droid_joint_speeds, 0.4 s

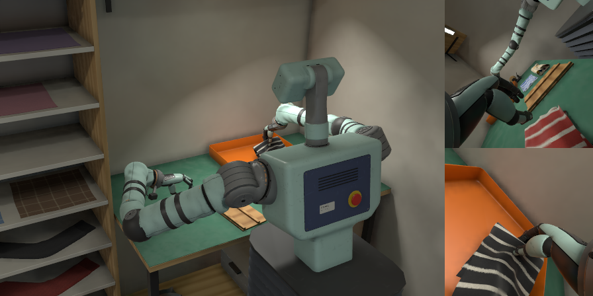R joints 73 45 -53 50 78 -63 38, 719 -310 67, -5 -1 -100, 100 -2 -5, 0, tips 12 43 103, 18 56 105, 4 57 105. L joints 36 57 -25 90 148 -82 -54, 478 206 91, 0 -47 -88, 0 88 -47, 30, tips 13 -18 105, 18 -60 106, 4 -60 105. Torso joints 195. Base. Camera -892 842 1013, 78 -44 -44, -49 -87 2

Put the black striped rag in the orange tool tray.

[-0.01, -0.12, 0.00, -0.22, -0.13, 0.30, -0.17, 1.00, 0.000, 0.000, 0.000, 0.000, 0.000, 0.000, 0.000, 0.000, 0.000, 0.00, 0.00, 0.00, 0.00, 0.00, 0.00, 0.00, 0.63, 0.000, 0.000, 0.000, 0.000, 0.000, 0.000, 0.000, 0.000, 0.000, 0.000, 0.000, 0.000, 0.000]
